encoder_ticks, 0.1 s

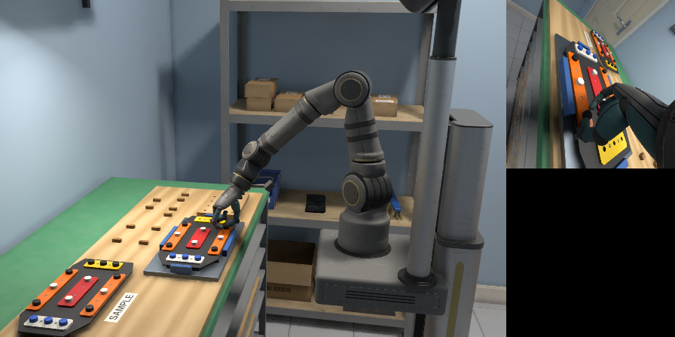R joints 51 6 43 130 52 32 -97, 427 33 44, 2 0 -100, 71 70 1, 10, tips 15 23 91, 15 55 92, 6 36 57. Torso joints 496. Base. Camera 155 1283 608, 15 -94 -30, -99 -16 1
2633,2121,2537,3526,2645,2412,950,10,15,23,91,15,55,92,6,36,57,496,0,0,2048

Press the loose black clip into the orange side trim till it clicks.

2633,2100,2535,3521,2641,2432,966,4,15,27,91,16,50,92,6,36,61,496,0,0,2048
